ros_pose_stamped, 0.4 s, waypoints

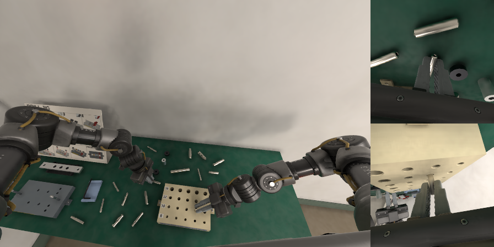R 267 -72 71, -11 80 -59, -99 -14 0, 9. L 423 144 16, -8 -21 -97, 93 -38 0, 9. Base. Camera 129 -6 724, 68 -5 -73, -8 -100 0
right_pose: {position: {x: 0.2673, y: -0.0723, z: 0.0713}, orientation: {x: -0.671, y: 0.586, z: 0.345, w: 0.297}}
right_gripper: {position: 0.0086}
left_pose: {position: {x: 0.4225, y: 0.1438, z: 0.0160}, orientation: {x: 0.824, y: 0.555, z: -0.093, w: 0.065}}
left_gripper: {position: 0.0086}
base: {forward: 0.0000, left: 0.0000, turn_left: 0.000}

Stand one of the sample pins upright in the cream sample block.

right_pose: {position: {x: 0.2674, y: -0.0725, z: 0.0711}, orientation: {x: -0.672, y: 0.584, z: 0.342, w: 0.300}}
right_gripper: {position: 0.0236}
left_pose: {position: {x: 0.4226, y: 0.1435, z: 0.0152}, orientation: {x: 0.824, y: 0.555, z: -0.093, w: 0.064}}
left_gripper: {position: 0.0236}
